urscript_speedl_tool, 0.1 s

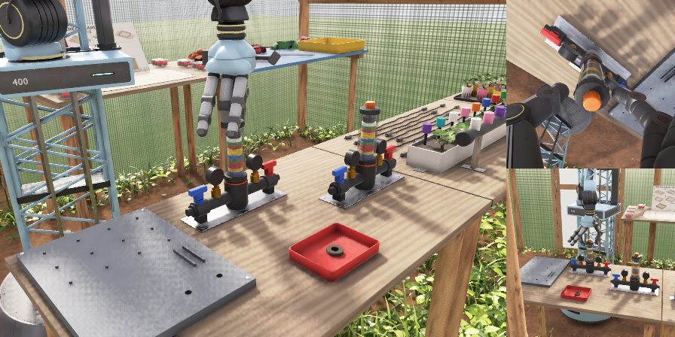R -47 263 938, -1 100 0, -23 0 -97, 59, tips 0 -42 176, 30 124 157, 0 40 178, -30 125 157. Camera 459, -1 37 93, 100 2 0

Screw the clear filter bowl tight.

speedl(in_tool([-0.002, 0.004, 0.001, 0.03, 0.01, -1.86]), a=5)
rq_move(155)
set_thumb([0.000, 0.000, 0.000])
set_index([0.000, 0.000, 0.000])
set_middle([0.000, 0.000, 0.000])
set_ring([0.000, 0.000, 0.000])
